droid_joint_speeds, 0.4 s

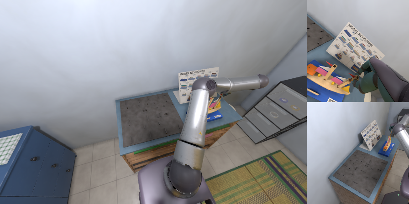R joints 36 63 -66 61 96 84 -95, 451 -528 259, 5 -3 -100, 100 -1 5, 1, tips 16 35 124, 17 57 125, 7 45 62, -10 43 56, -22 42 51. Torso joints 725. Base. Head -16 47. Camera 36 129 811, 64 -19 -74, -27 -96 0

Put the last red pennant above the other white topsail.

[-0.03, -0.01, 0.00, 0.06, 0.01, -0.03, -0.03, 1.00, 0.000, 0.000, 0.000, 0.000, 0.000, 0.000, 0.000, 0.000, 0.000, 0.000, 0.000, 0.000, 0.000, 0.000, 0.000, 0.000, 0.000, 0.000, 0.000, 0.00, 0.00]
